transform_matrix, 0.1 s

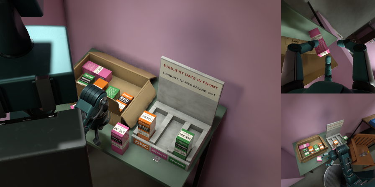R 300 -97 919, 48 44 -76, 31 72 61, 58, tips 0 -38 152, 32 19 152, -32 19 152. Camera -525 -99 2002, 63 -17 -76, -22 -97 3
matrix: -0.819 0.311 0.482 0.300 0.533 0.725 0.437 -0.097 -0.214 0.615 -0.759 0.919; gripper: 0.058; thumb: 0.000 -0.038 0.152; index: 0.032 0.019 0.152; middle: -0.032 0.019 0.152

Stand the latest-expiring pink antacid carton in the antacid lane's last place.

matrix: -0.909 0.215 0.358 0.315 0.334 0.889 0.313 -0.098 -0.252 0.404 -0.880 0.926; gripper: 0.062; thumb: 0.000 -0.039 0.153; index: 0.034 0.020 0.152; middle: -0.034 0.019 0.152
